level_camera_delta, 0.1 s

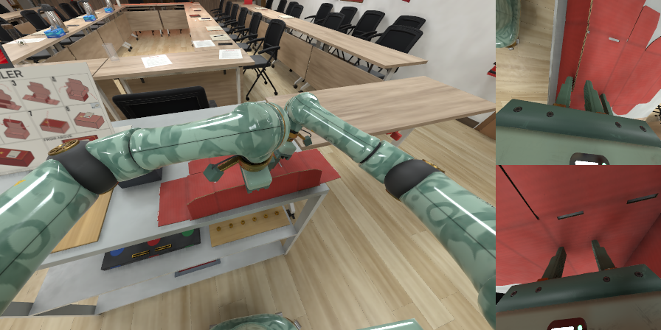R 55 419 380, -43 90 -13, 31 0 -95, 50. L 1 351 260, -8 96 26, -28 -27 92, 23. Base. Head -8 48. Camera 437, 0 75 67, 100 0 0

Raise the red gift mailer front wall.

R500512499500499499501 L485474455494500498488 B500500500
